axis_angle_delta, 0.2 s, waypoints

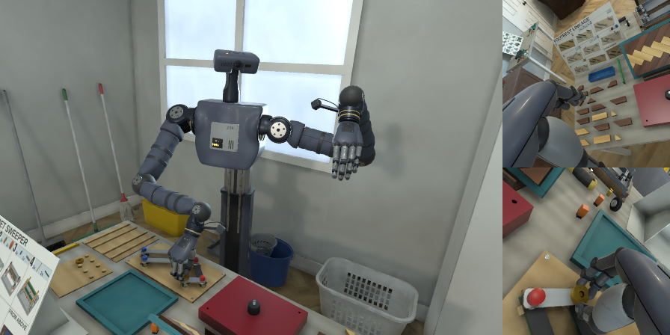R 486 5 43, 0 0 -100, 97 -25 0, 13, tips 12 34 123, 25 66 125, 5 57 123, -10 43 56, -22 42 51. L 407 453 471, 0 0 -100, -100 0 0, 96, tips 15 12 123, 21 -106 124, 4 -106 125, -13 -107 122, -28 -104 102. Base. Camera 1260 416 718, -92 -24 -30, -27 96 6

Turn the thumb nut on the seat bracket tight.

right position: 0.0 0.3 0.0; rotation: 0.77 0.61 0.16 0.3; gripper: 0.1; thumb: 0.8 1.6 -0.6; index: -0.2 -1.0 -0.3; middle: 0.0 -0.5 -0.2; ring: 0.0 0.0 0.0; little: 0.1 -0.1 0.1
left position: 0.1 0.1 -0.1
base: 0.0 0.0 0.0
